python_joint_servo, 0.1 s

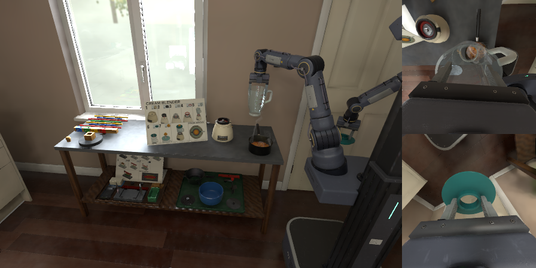R joints -34 31 10 123 -49 47 108, 342 -34 149, 23 -12 -97, 46 89 0, 55. L joints -3 18 -43 63 -4 91 137, 414 497 367, 0 0 -100, -9 -100 0, 80. Torso joints 431. Base. Camera -948 679 811, 87 11 -48, 12 -99 0
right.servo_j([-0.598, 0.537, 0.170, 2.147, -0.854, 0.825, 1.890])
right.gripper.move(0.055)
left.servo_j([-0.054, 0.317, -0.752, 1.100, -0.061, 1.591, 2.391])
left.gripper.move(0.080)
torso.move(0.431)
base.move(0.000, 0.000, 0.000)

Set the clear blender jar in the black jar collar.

right.gripper.move(0.045)
left.servo_j([-0.054, 0.318, -0.752, 1.097, -0.060, 1.594, 2.391])
left.gripper.move(0.084)
base.move(0.009, 0.000, 0.006)
